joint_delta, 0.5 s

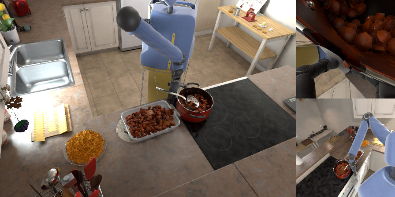R joints 122 -4 -118 133 -47 5 -132, 409 126 3, 0 0 -100, 99 -13 0, 34, tips 0 -29 159, 15 28 160, -15 27 160. Torso joints 678. Base. Camera 1519 129 1093, -69 -12 -71, -21 98 4

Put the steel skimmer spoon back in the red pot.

R499499499500500498500489t500506500i500495500m500495500 B500500500
